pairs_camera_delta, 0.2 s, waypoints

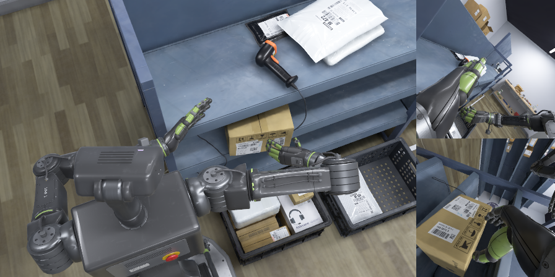R 269 19 1544, -18 -60 78, -96 28 -1, 78, tips 15 1 124, 20 94 125, 4 94 125, -12 94 122, -28 94 107. L 7 -18 1246, 99 12 -7, -14 93 -35, 30, tips 56 -104 74, 27 -144 97, 4 -153 102, -18 -145 97, -40 -123 85. Camera 2211, -5 -46 -89

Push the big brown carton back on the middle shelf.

R: position x=-3 y=+16 z=+34 rotation rx=+3.8 ry=-1.8 rz=+3.0 thumb thumb_x=+0 thumb_y=+0 thumb_z=+0 index index_x=+0 index_y=+0 index_z=+0 middle middle_x=+0 middle_y=+0 middle_z=+0 ring ring_x=+0 ring_y=+0 ring_z=+0 little little_x=+0 little_y=+0 little_z=+0 | L: position x=+0 y=+0 z=+0 rotation rx=+0.0 ry=+0.1 rz=+0.0 thumb thumb_x=+0 thumb_y=+0 thumb_z=+0 index index_x=+0 index_y=+1 index_z=+1 middle middle_x=+0 middle_y=+1 middle_z=+1 ring ring_x=+0 ring_y=+1 ring_z=+1 little little_x=+0 little_y=+0 little_z=+0
